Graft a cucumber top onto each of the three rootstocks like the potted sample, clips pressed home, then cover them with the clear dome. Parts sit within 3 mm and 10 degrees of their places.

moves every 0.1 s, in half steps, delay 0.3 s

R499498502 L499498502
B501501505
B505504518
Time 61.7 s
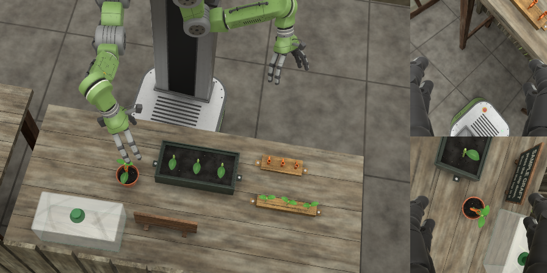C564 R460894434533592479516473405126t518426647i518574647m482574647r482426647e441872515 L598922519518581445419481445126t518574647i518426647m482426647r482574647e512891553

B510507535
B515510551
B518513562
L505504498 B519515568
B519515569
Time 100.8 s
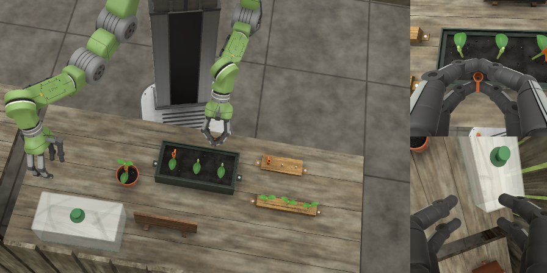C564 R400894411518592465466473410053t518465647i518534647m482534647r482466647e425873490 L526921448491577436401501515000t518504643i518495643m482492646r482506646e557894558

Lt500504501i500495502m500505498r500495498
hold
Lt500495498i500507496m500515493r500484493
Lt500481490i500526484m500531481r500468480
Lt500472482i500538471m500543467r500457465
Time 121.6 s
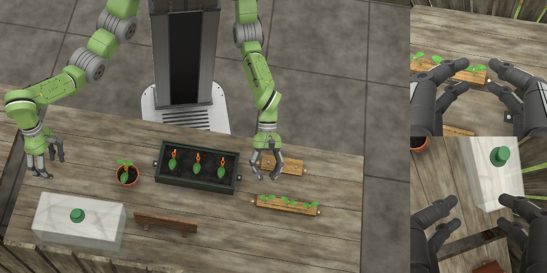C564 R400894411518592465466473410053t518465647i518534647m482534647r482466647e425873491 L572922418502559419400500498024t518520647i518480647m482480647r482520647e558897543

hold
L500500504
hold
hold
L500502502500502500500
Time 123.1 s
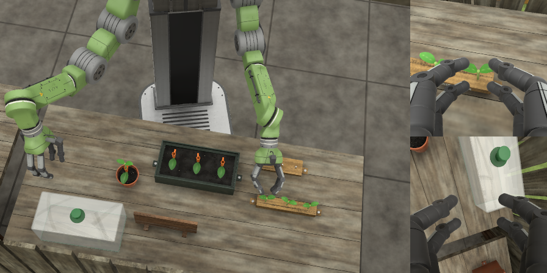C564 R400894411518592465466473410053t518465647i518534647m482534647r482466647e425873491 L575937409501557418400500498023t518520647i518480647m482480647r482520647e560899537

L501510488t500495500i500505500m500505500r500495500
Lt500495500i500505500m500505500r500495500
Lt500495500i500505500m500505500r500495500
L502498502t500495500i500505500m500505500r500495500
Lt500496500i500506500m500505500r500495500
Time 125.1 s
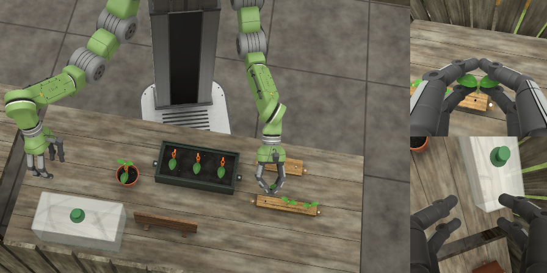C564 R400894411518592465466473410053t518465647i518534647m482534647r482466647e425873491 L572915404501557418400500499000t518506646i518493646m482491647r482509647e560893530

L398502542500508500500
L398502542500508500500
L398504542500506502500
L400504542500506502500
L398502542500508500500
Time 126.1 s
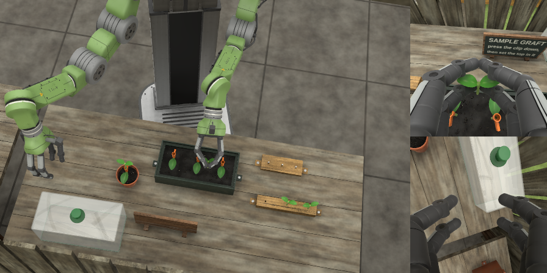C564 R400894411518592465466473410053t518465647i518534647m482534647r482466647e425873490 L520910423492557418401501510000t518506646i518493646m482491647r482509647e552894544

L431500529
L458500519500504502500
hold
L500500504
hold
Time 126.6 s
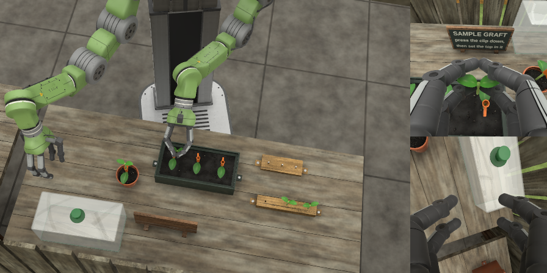C564 R400894411518592465466473410053t518465647i518534647m482534647r482466647e425873490 L496911432488557419401501515000t518506646i518493646m482491646r482509647e548894544

hold
L502498504502500500500
L505502510504500500500
L507506517508498501500
L507510515
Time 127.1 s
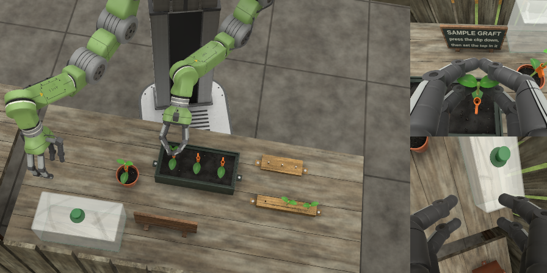C564 R401894411518592465466473410053t518465647i518534647m482534647r482466647e425873490 L493911433487557419401500516000t518506646i518493646m482491646r482509646e547894544

L503512508
L502516504
L502518504
L502518504
L502516504
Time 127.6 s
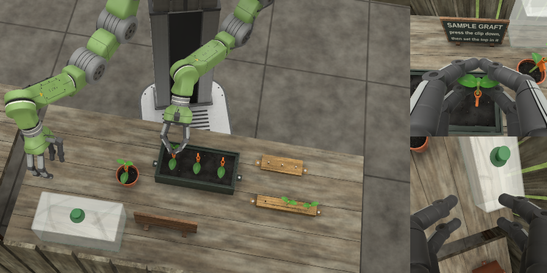C564 R400894411518592465466473410053t518465647i518534647m482534647r482466647e425873490 L494913436487560421401499515000t518506646i518493646m482491646r482509646e548894545

hold
L502502502
hold
hold
hold
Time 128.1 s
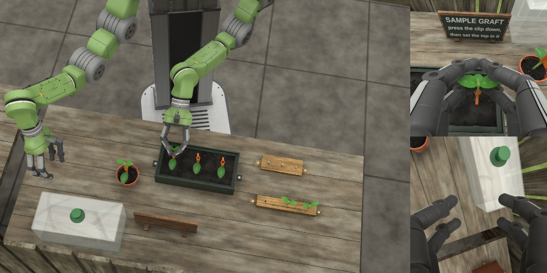C564 R400894411518592465466473410053t518465647i518534647m482534647r482466647e425873490 L494917436487560421401499515000t518506646i518493646m482491646r482509646e549895546

Lt500500499i500501499m500503499r500497499
Lt500503500i500498500m500499499r500501499
Lt500505501i500495501m500497500r500503500
Lr500503500
Lm500498501
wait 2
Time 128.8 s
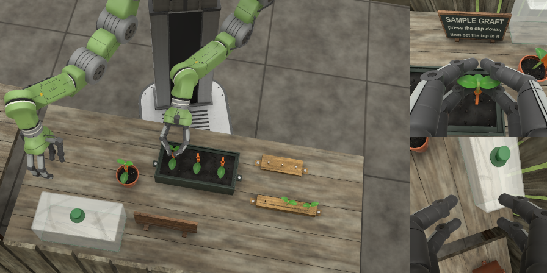C564 R400894411518592465466473410053t518465647i518534647m482534647r482466647e425873490 L494917436487560421401499515003t518510646i518491646m482490646r482510646e548895546

Lt500506500i500495500m500495500r500505500
Lt500509500i500491500m500492500r500509500
hold
Lm500495500
hold
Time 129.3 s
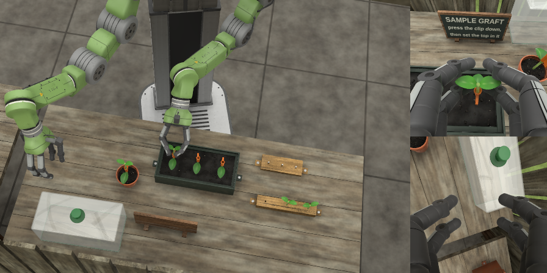C564 R400894411518592465466473410053t518465647i518534647m482534647r482466647e425873490 L494917436487560421401499515012t518514647i518487647m482486647r482514646e549895546

hold
L504498504
L504496506
L504486520
L509472543
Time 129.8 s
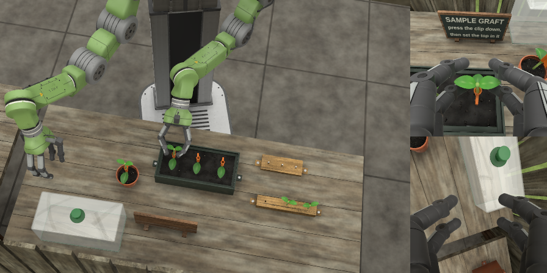C564 R400894411518592465466473410053t518465647i518534647m482534647r482466647e425873490 L494917436487560421401499515024t518520647i518480647m482480647r482521646e549895546

L524462554500502502500
L544462552
L568474528500504500500
L591494493498506498500
L607510468498506500500
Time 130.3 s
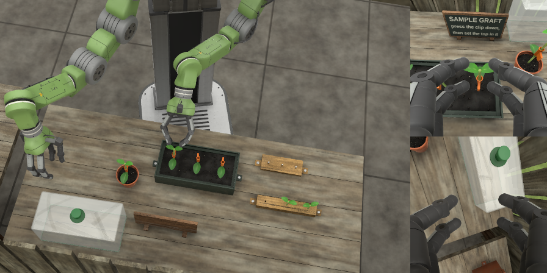C564 R400894411518592465466473410053t518465647i518534647m482534647r482466647e425873490 L497912444486560421401498516024t518520647i518480647m482480647r482521646e552894551

L611514461500506500500
L611512461498508500500
L611510463498508500500
L611510465498506498500
L611510465498506498500
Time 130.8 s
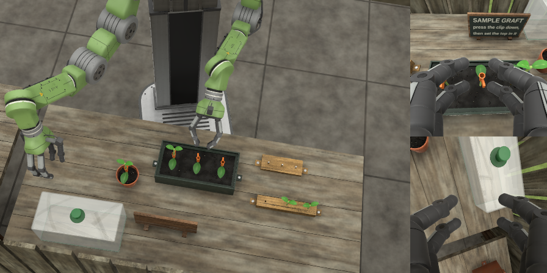C564 R401894411518592465466473410053t518465647i518534647m482534647r482466647e425873490 L522912440481560422402498522024t518520647i518480647m482480647r482521646e558894560

L609512463498508500500
L609512463498508500500
L611512463498506498500
L611512463498506498500
L609512463500506500500
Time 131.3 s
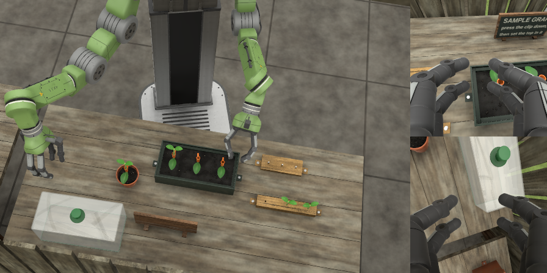C564 R400894411518592465466473410053t518465647i518534647m482534647r482466647e425873490 L551915430475559423404499529024t518520647i518480647m482480647r482521646e556895555

L609510463500506500500
L609512463498508498500
L609516461498510498500
L594534459
L568560457500502500500
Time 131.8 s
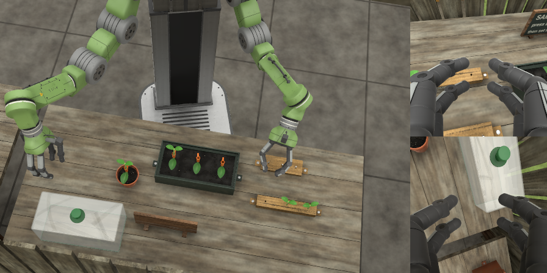C564 R400894411518592465466473410053t518465647i518534647m482534647r482466647e425873491 L579918420471558424407499536024t518520647i518480647m482480647r482521646e564894538

L537574461
L512566471
L497546484
L494522496
hold
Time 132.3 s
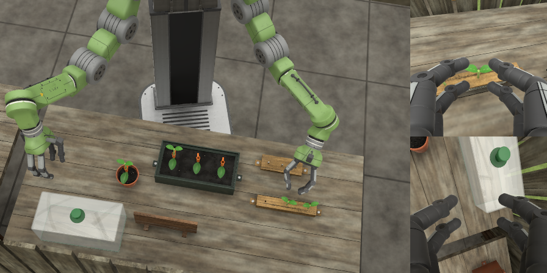C564 R401894411518592465466473410053t518465647i518534647m482534647r482466647e425873491 L598931409467557425408499540024t518520647i518480647m482480647r482521646e577891522

hold
hold
hold
L491510487500502500500t500497500i500503500m500504500r500498500
L482520474t500494500i500506500m500506500r500495500
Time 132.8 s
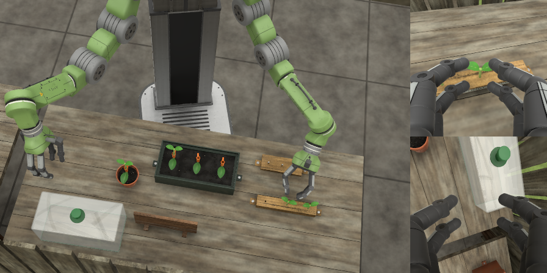C564 R400894411518592465466473410053t518465647i518534647m482534647r482466647e425873491 L597936407468558425408500540024t518520647i518480647m482480647r482521646e578892520

L482522470500502500500
L486520475t500495500i500506500m500506500r500495500
L491514483t500495500i500506500m500506500r500495500
L493510489t500495500i500506500m500506500r500495500
Lt500495500i500506500m500506500r500495500
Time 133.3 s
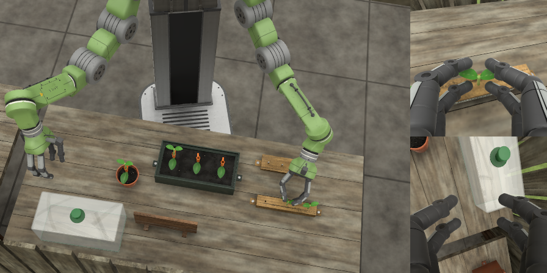C564 R401894411518592465466473410053t518465647i518534647m482534647r482466647e425873491 L594940402466558426409500541014t518515647i518485647m482485647r482517647e578891516

L500500500t500495500i500506500m500506500r500495500
Lt500495500i500506500m500505500r500495500
Lt500499499i500502499m500503498r500498499
Lt500497498i500505497m500506496r500495497
hold
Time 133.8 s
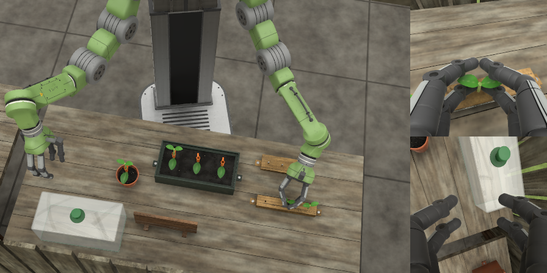C564 R401894411518592465466473410053t518465647i518534647m482534647r482466647e425873491 L593942399467558425409500541000t518507647i518493647m482492648r482511647e578890513

Lm500506498r500495498
L500492504
L500476504
L502458502
L502436502
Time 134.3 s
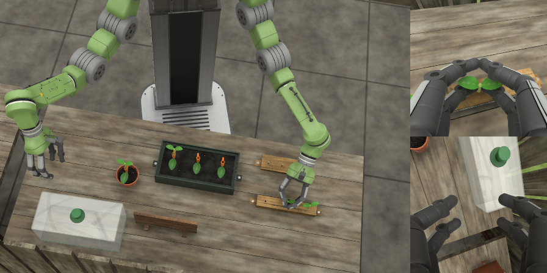C564 R401894411518592465466473410053t518465647i518534647m482534647r482466647e425873491 L593942399467558426409500541000t518507646i518494646m482493646r482510646e578890513

L500420502
L498402502
L490398505
L465408515500498500500
L438426527500496500500
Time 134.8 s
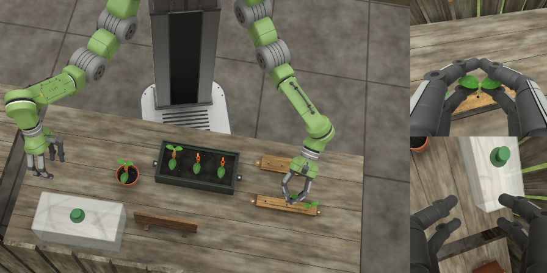C564 R401894411518592465466473410053t518465647i518534647m482534647r482466647e425873491 L593929400467558425409500541000t518507646i518494646m482494647r482510646e578888515

L415458537500492500500
L402484540498490500500
L396500542498492502500
L398502542500492502500
L400504542500492500500t500498499
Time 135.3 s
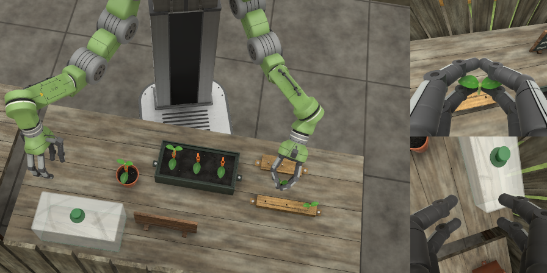C564 R401894411518592465466473410053t518465647i518534647m482534647r482466647e425873491 L579909405471558424407501536000t518507646i518494646m482494647r482510646e570887522

L400504542500492500500
L400504544500492502500
L398504544500490502500
L400504542500490500500
L400502542500492500500i500503498
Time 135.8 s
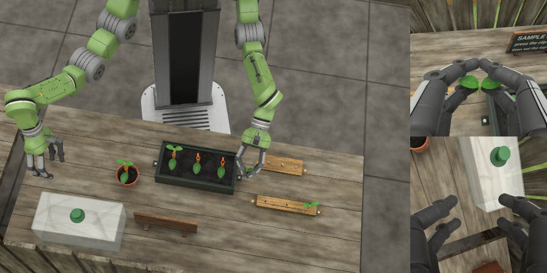C564 R400894411518592466466473410053t518465647i518534647m482534647r482466647e425873490 L551909416477558421404501528000t518507646i518494646m482494647r482510646e559891538

L400504542500492500500
L404504540500492502500
L421500534498492502500
L444500526
L471500516500498500500
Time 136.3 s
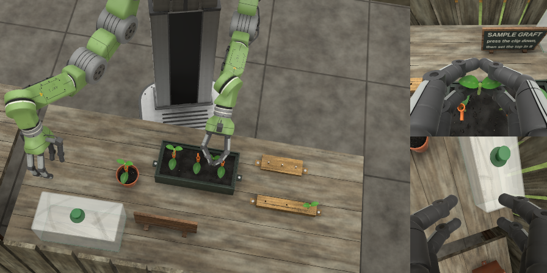C564 R400894411518592465466473410053t518465647i518534647m482534647r482466647e425873490 L525911426485558420402501520000t518507646i518494646m482494647r482510646e555892549

hold
hold
Li500504499
hold
L504500502
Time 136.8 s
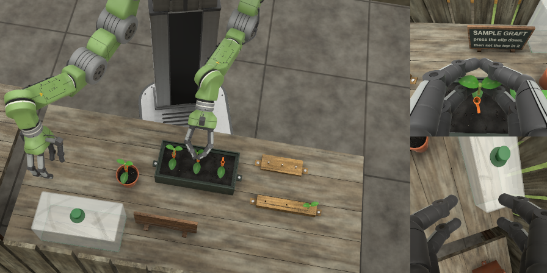C564 R400894411518592465466473410053t518465647i518534647m482534647r482466647e425873490 L514911430487557419401501516000t518507646i518494646m482494647r482510646e554892550

L507502507506500502500
L509506513510500503500
L507510513508500503500
L505514508
L504516504
L502518504
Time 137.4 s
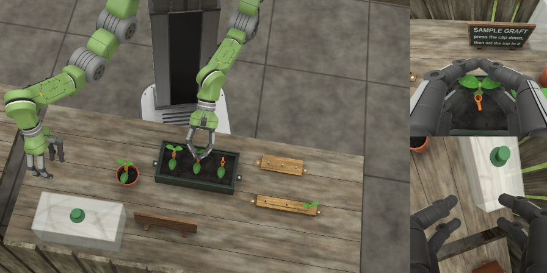C564 R400894411518592465466473410053t518465647i518534647m482534647r482466647e425873490 L515911431486559420401499516000t518507646i518494646m482494647r482510646e554892550

L502518502
L502514502
L502508502
hold
hold
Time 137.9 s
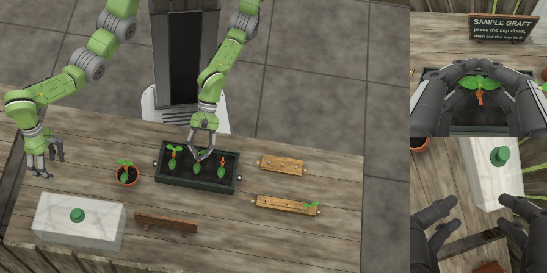C564 R400894411518592465466473410053t518465647i518534647m482534647r482466647e425873490 L516916432486561422401498516000t518507646i518494646m482494647r482510646e554892551

hold
hold
L500500504
L498500504
hold
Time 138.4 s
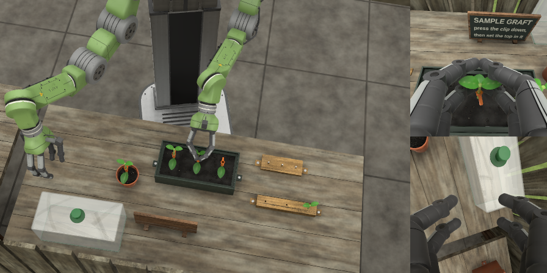C564 R400894411518592465466473410053t518465647i518534647m482534647r482466647e425873490 L516917432486561422401498516000t518507646i518494646m482494647r482510646e554893551

hold
hold
Lm500504498
Lt500501500i500500499m500500499r500498499
Lt500504500i500496500m500496500r500501500
Lt500505500i500495500m500495500
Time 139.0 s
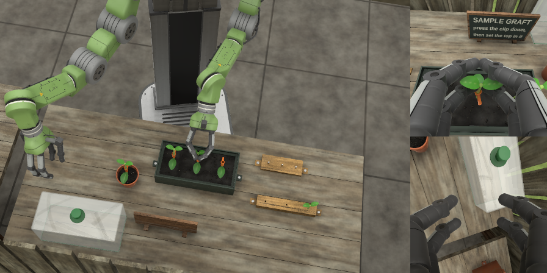C564 R400894411518592465466473410053t518465647i518534647m482534647r482466647e425873490 L515917432486561422401498516000t518507646i518494646m482494647r482510646e554893551

Lm500495500
Lm500497500
Lm500499500
hold
hold
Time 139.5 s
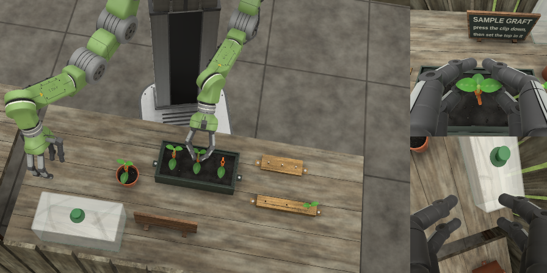C564 R400894411518592465466473410053t518465647i518534647m482534647r482466647e425873490 L515918432486561422401498516006t518512646i518489646m482489646r482511646e554893551

Lt500506500i500493500m500494500r500507500
Lt500508500i500491500m500492500r500509500
Lm500492500
hold
Lm500498500
hold
L502498504
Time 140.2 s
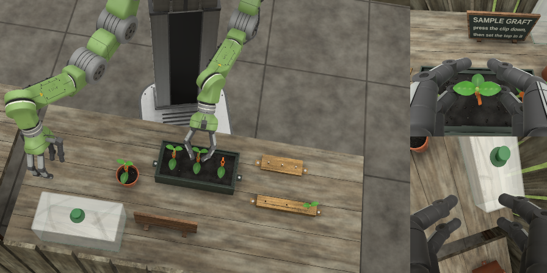C564 R400894411518592465466473410053t518465647i518534647m482534647r482466647e425873490 L515918432486561422401498516021t518519646i518482646m482482646r482519646e554893551

L504496504
L505488516
L509476537
L518466552
L534460557500498500500
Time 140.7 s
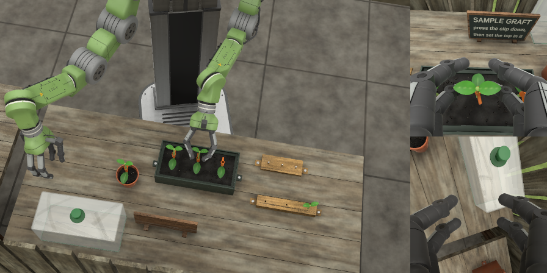C564 R400894411518592465466473410053t518465647i518534647m482534647r482466647e425873490 L515917433486561422401498516024t518520646i518480646m482480647r482520646e554893551

L555470537500494500500
L582490501500490500500
L599506472498488500500
L604512460498486500500
L606514460498486498500
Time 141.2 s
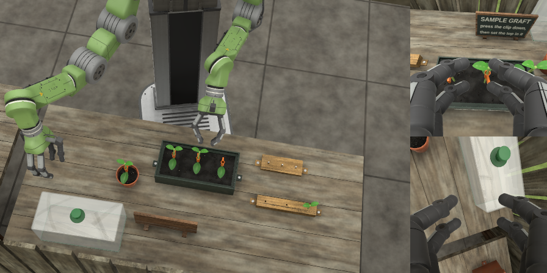C564 R400894411518592465466473410053t518465647i518534647m482534647r482466647e425873490 L524910443488561422401498514024t518520646i518480646m482480647r482520646e559890562

L605514462498488498500
L603512464498488500500
L603510464498486500500
L605512464498486498500
L605512462498488498500
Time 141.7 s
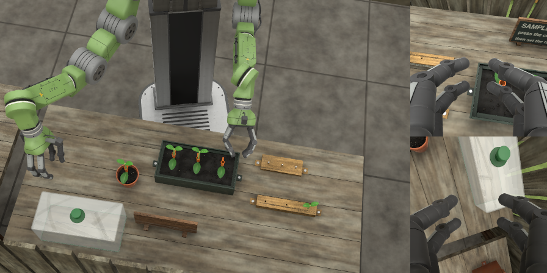C564 R400894411518592465466473410053t518465647i518534647m482534647r482466647e425873490 L551913433497560420400499503024t518520646i518480646m482480647r482520646e556891559

L603512462498488498500
L603512462498486498500
L603512464498486500500
L603512464498488500500
L601516462498486498500
